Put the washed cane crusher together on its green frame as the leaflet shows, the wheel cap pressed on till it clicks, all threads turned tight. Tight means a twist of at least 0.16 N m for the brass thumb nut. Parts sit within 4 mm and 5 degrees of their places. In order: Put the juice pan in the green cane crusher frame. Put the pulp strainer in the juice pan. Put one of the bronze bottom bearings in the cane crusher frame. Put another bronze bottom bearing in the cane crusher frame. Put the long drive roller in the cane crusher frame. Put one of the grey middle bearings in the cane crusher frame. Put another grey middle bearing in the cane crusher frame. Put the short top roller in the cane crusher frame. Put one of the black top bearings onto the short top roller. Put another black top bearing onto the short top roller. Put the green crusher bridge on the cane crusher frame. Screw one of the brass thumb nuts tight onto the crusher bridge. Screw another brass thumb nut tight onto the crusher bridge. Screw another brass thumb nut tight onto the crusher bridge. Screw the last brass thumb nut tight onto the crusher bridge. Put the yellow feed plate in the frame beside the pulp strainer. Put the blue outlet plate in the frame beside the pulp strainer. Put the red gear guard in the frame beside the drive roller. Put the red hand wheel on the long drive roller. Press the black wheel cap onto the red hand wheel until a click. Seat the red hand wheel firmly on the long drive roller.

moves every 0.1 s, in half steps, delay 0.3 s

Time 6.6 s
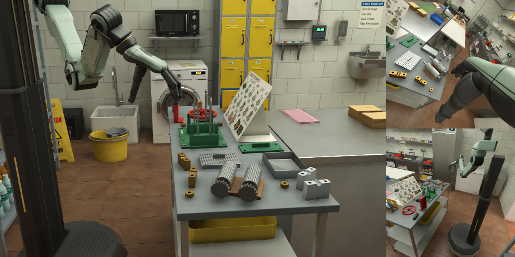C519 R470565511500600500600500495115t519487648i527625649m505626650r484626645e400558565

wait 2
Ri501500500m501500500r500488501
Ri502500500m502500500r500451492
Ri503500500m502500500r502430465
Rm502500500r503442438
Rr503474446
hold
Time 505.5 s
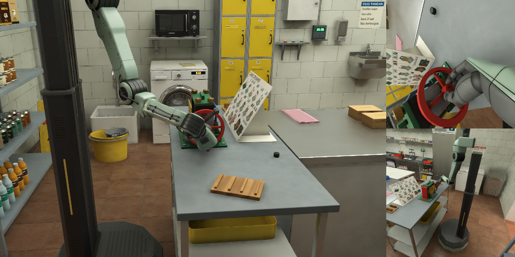C519 R513624605492501600544590503019t519537649i530575650m508576649r487551567e437582603

hold
hold
R501498504498500500500t502517495i499490497m500490496
Rt501500500i500500501m500499500
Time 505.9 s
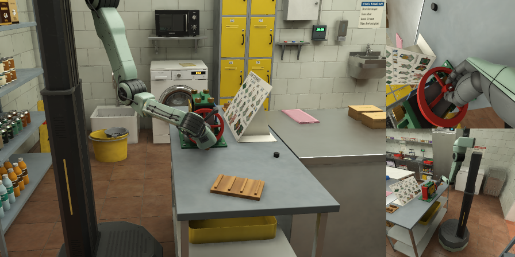C519 R513624607492500600544590503019t518537648i530575650m508576650r487551567e436583604

R500498502t500499500i500501500m500501500
R500498498
R501498492t500499500i499500499m500500499
R501500482i499501500
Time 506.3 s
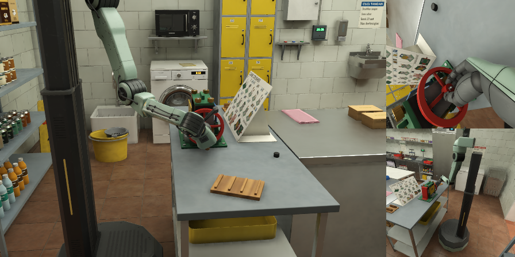C519 R513624607492501600545589503022t518536649i531577651m508577650r487551567e436583604

R503500464t501495500i500504500m500504500r500500501
R503500450t501491500i500509500m500508500r500498506
R503498454t501490500i501510500m500511500r500497508
R502500466m500507500r500497508
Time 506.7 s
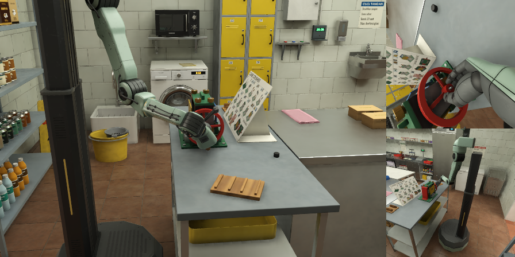C519 R513624605492501600545589503025t518534649i530578650m508579650r487551567e437582603

R502500480m500502500r500499506
R501498486r500500504
R499500494
Ri500499500r500500502
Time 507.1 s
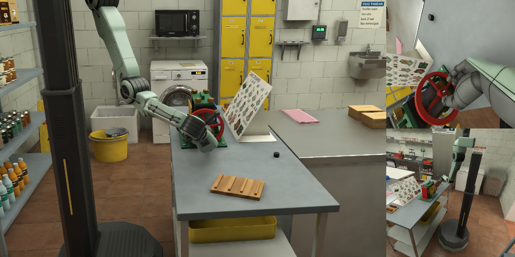C519 R514624595492501600545589503046t519524649i531589650m508589650r487548576e442578595

hold
hold
R508488501498500500500t500501500m500499500
R518478499496498497500
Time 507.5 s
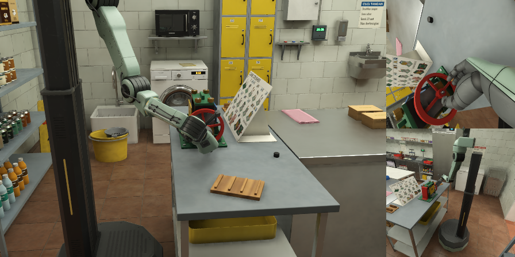C519 R514624593492501600545589503046t519524649i531589650m508589650r487548580e442577594

R533484496489494494500
R550494495479492492500
R560500495474490489500
R562502495470488486500
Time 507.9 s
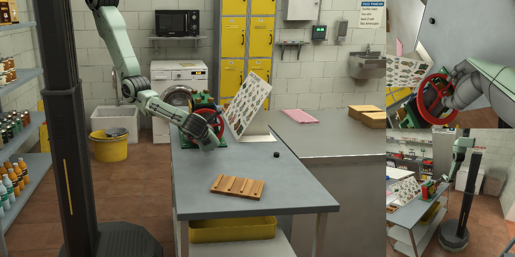C519 R516622594492502600545589502045t519524649i531588650m508588650r487548580e443577594

R560504497468488486500
R555502498466488486500
R553502498466488486500
R551502497466488486500
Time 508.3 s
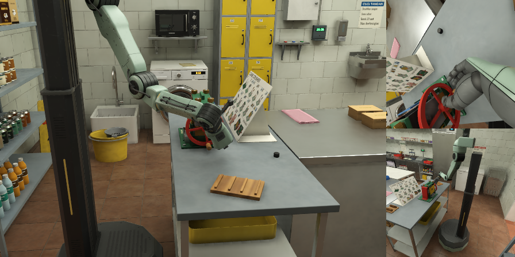C519 R527622592485521597553584490044t519524649i531588650m508588650r487548580e451573593

R549502499466488484500
R547502499466488484500
R545502500468488486500
R547502501468488486500
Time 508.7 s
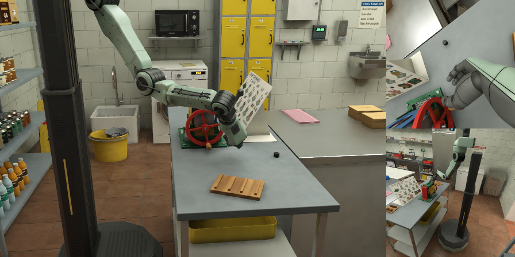C519 R540624591479549584564572474044t519524649i531588650m508588650r487548580e459570596

R547502501468488484500
R545504500468488484500
R545504500466488484500
R544504502466488484500
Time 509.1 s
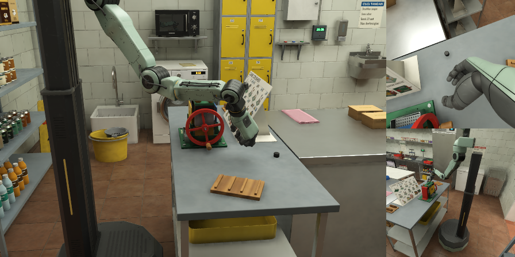C519 R551626590478570567575557465044t519524649i531588650m508588650r487548580e463569600

R546504503468488484500
R546506503468488484500
R549506501468488484500
R551508501469488482500
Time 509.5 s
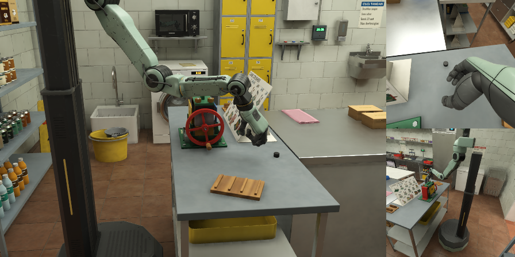C519 R560627589481585549583540461044t519524649i531588650m508588650r487548580e464569604

R553510500469488482500
R553512500468488484500
R551514499472490485500
R547520501476492487500
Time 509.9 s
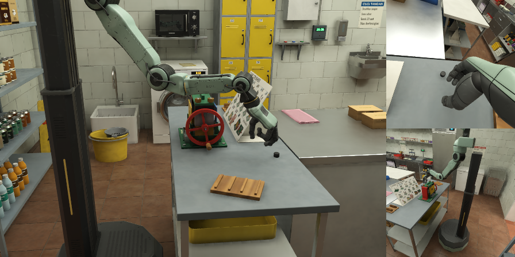C519 R571629588488596526590521463044t519524649i531588650m508588650r487548580e467568609

R539524499483494491500
R531524498491496492500
R519522497
R508518499498500498500
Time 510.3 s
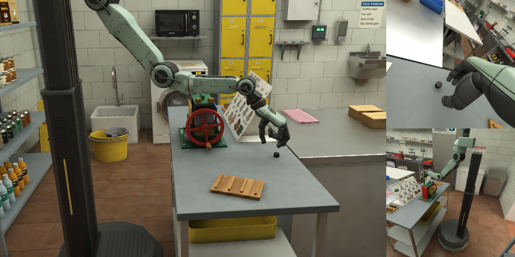C519 R582632587497600504595504468044t519524649i531588650m508588650r487548580e471565612

hold
hold
hold
hold
